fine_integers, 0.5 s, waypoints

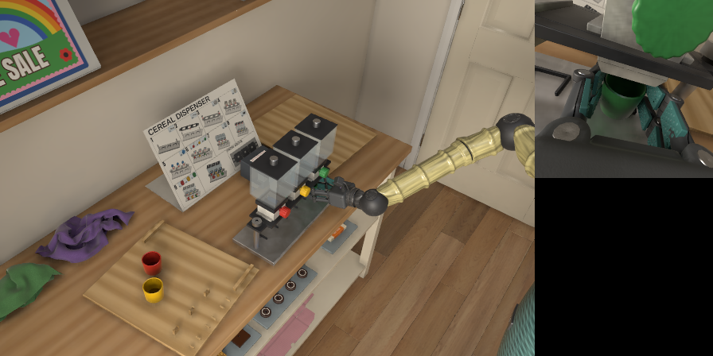R 860 -333 58, 96 -7 -26, -7 -100 1, 54. Base. Camera 353 822 1229, 38 -64 -67, -84 -53 3
86000,-33332,5841,24566,-761,18755,5398,0,0,0

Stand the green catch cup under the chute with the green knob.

85917,-33148,5693,24554,-771,18733,7215,-19,0,-1
